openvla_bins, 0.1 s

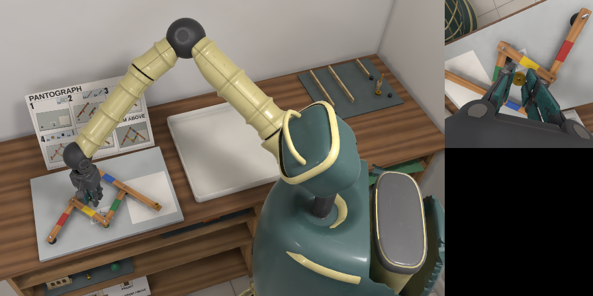R -441 168 1632, -1 63 78, -95 -24 18, 22. Base. Camera 1497, 1 -63 -78

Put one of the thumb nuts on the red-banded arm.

125 131 127 128 126 125 32 128 128 128
